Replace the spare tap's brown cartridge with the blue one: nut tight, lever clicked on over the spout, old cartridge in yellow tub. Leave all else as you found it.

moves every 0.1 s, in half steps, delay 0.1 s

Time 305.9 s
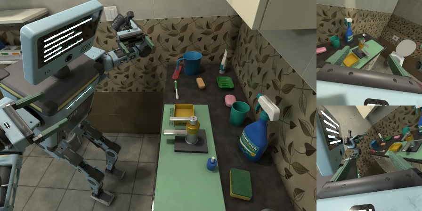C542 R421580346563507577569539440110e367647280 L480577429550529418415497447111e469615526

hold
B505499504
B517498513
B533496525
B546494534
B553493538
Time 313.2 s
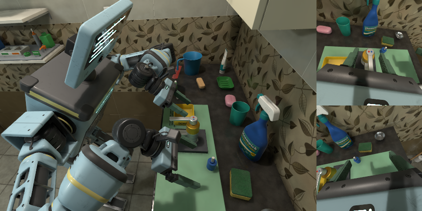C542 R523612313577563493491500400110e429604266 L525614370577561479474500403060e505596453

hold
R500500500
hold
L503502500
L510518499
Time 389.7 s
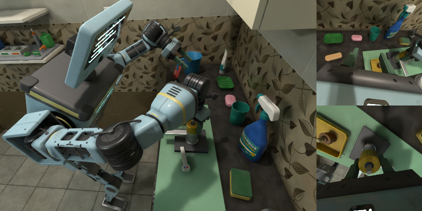C542 R530639368501600500553499415054e473590316 L533600434572561468460500408061e487602519

R500500500501614501500
R500500500501614501500
R500500500501614501500
R500500500501614501500
R500500500501614501500e494482505
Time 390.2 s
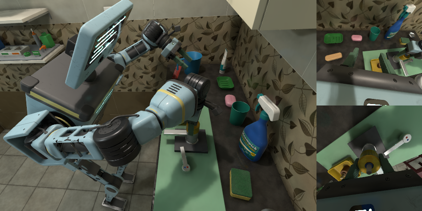C542 R530639368500600499452500412054e472586317 L533600434572561468460500408061e487603519

R500500500501614501500
R500500500501614501500
R500500500500616500500
R500500500500610500500
R500500500500596500500
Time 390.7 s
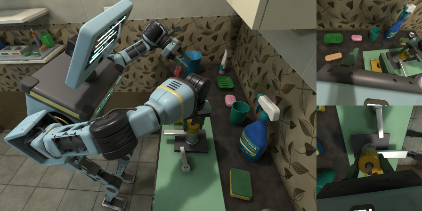C542 R530639368500600500400500508054e470580319 L533600434572561468460500408061e487603519

R500500500500576500500
R500500500500542500500
hold
hold
R500500500500500500510
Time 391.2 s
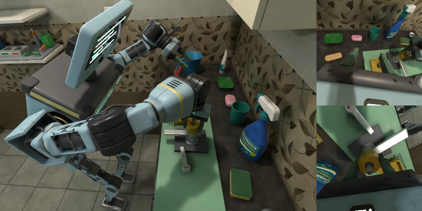C542 R530639368500600500410500543054e470579320 L533600434572561468460500408061e487603519

R500500500500500500508
hold
hold
hold
R500500500500480500500
R500500500500450500500
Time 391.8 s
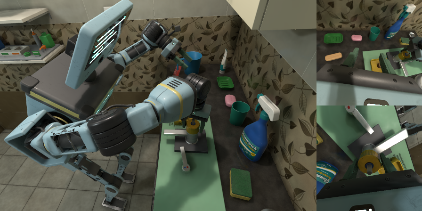C542 R530639368500600500407500538062e470579320 L533600434572561468460500408061e487603519

R500500500500422500500e503510494
R501500499500400500500
R500500500500390500500
R499500499500388500500
R500500500501388499500
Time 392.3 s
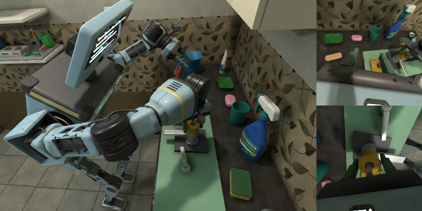C542 R530639368500600500408500461062e471582318 L533600434572561468460500408061e487603519

R500500500501388499500e503510494
R500500500500388500500
R500500500500388500500
R500502500500388500500
R500500500500388500500
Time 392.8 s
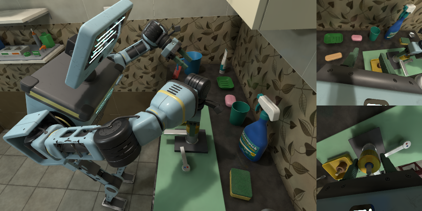C542 R530639368500600500488500401062e472586317 L533600434572561468460500408061e487602519

R500500500500388500500
R500500500501388499500
R500500500501388499500e502510496
R500500500500388500500
R500500500500388500500
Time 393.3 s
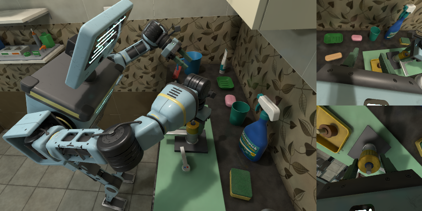C542 R530639368500600500586500448062e473591316 L533600434572561468460500408061e487603519

R500500500500388500500
R500500500500388500500e501508499
R500500500501386499500
R500500500501388499500
R500502500500388500500
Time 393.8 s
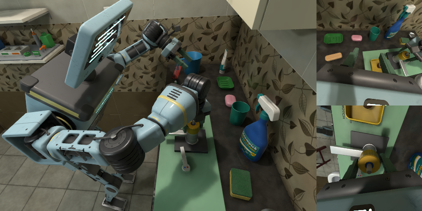C542 R530639368500600500592500539062e474593316 L533600434572561468460500408061e487602519

R500500500500398500500
R500500500500410500500
R500500500500440500500e500496503
R500500500500474500500
hold
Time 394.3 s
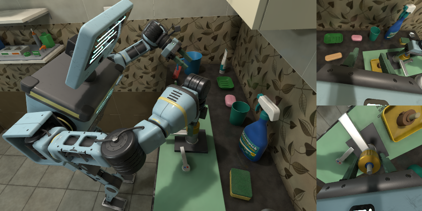C542 R530639368500600500539500592062e474595316 L533600434572561468460500408061e487603519

hold
R500500500500502500480
hold
hold
R500500500
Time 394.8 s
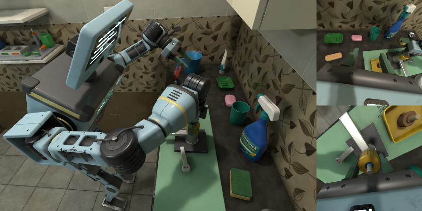C542 R530639368500600500540500592054e474595316 L533600434572561468460500408061e487603519

hold
R500500500500520500500
R500500500500552500500
R500500500500582500500
R500500500500604500500
R500500500499614501500
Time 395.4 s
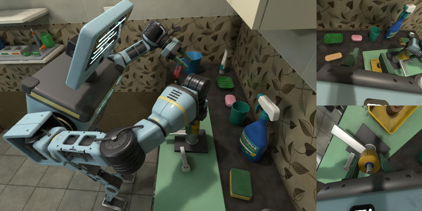C542 R530639368500600500575500566054e474594316 L533600434572561468460500408061e487603519

R500500500499616501500
R500500500499618501500
R500500500499618501500
R500500500500618503500e497486503
R500500500500618503500
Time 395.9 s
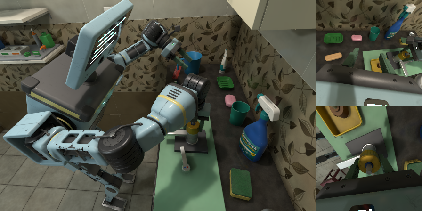C542 R530639368501600500589499454054e473591316 L533600434572561468460500408061e487603519

R500500500500616503500
R500500500501616501500
R500500500501616501500e496482504
R500500500501618501500
R500500500501618501500
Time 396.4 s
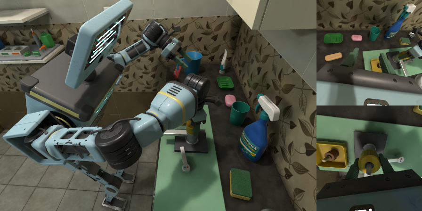C542 R530639368501600500502499400054e472587317 L533600434572561468460500408061e487603519

R500500500501618501500
R500500500501610501500
R500500500501598501500
R500500500501582501500
R500500500500568500500
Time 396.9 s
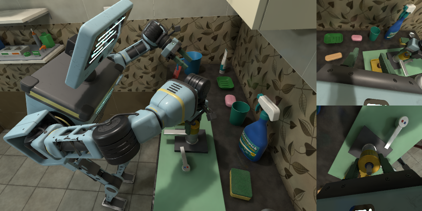C542 R530639368500600500424500435054e472585317 L533600434572561468460500408061e487602519

R500500500500558500500
R500500500500554500500
R500500500500540500500
hold
hold
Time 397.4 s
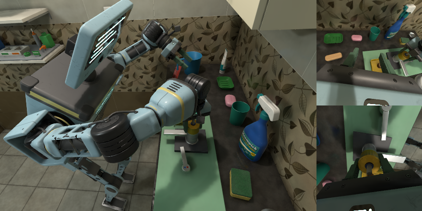C542 R530639368500600500404500472053e471583318 L533600434572561468460500408061e487602519

R500500500500506500517
hold
R500500500500504500500
hold
hold
R500484500e496488504
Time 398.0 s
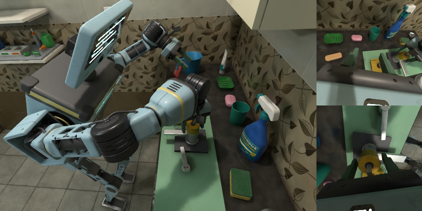C542 R530639368500600500403500474070e471583318 L533600434572561468460500408061e487602519

R500458500e493476510
R497444494497502500500
R495450483493504498500
R491468467487508498500
R486488450480512496500
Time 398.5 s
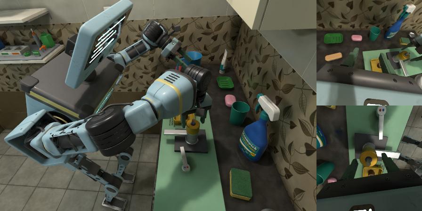C542 R529629367501600498403500476070e469578319 L533600434572561468460500408061e487602519

R481504438475514496500
R480510431470514497500
R479522427472514496500
R477538426475514496500
R479552430482510498500
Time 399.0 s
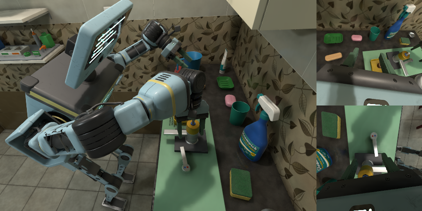C542 R524631348503596473401500489070e463573312 L533600434572561468460500408061e487602519

R482562443489504500500
R486560458
R488546473e494510479
R495526486500502500500
R499508496
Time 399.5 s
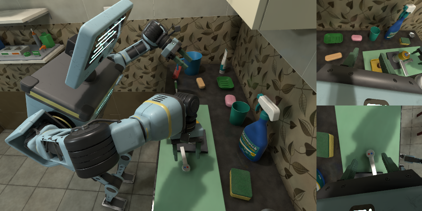C542 R520645336502594466400500492070e462576305 L533600434572561468460500408061e487603519

R500502500500500500500
hold
R500500500500500500490
R499514499
R499536496
R500548492
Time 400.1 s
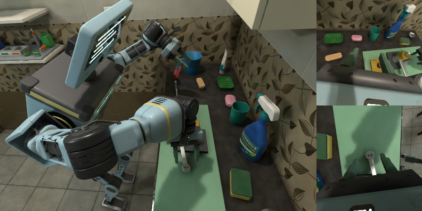C542 R520647336502594466400500493060e462577305 L533600434572561468460500408061e487603519

R499548490
R499542493
R500530497
R501518499
R500506500
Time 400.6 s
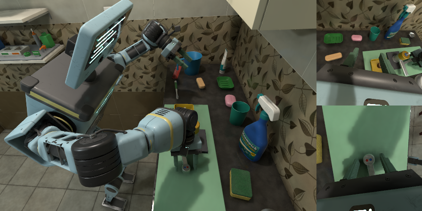C542 R520658334502594466400500493060e464582303 L533600434572561468460500408061e487603519

hold
hold
R500500500500502500460
R500500500500502500460
R500500500500500500466
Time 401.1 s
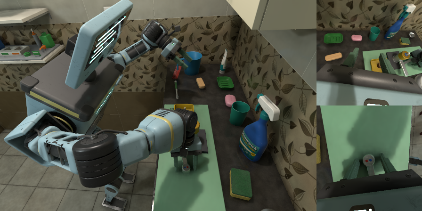C542 R520659334502594466400500494046e464583303 L533600434572561468460500408061e487603519

hold
hold
R500482500500498500500
R500456500500496500500
R503434500500484500500
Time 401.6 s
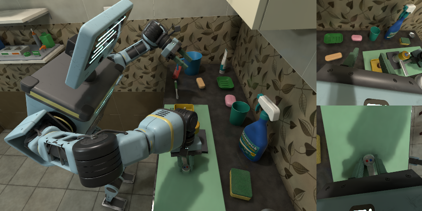C542 R520658334502594466400500493032e464582303 L533600434572561468460500408061e487603519

R503422500499468499500e478484479
R504420502499456499500e475484476
R504420499499452499500e471474481
R506420503500452500500
R505422509500452500500
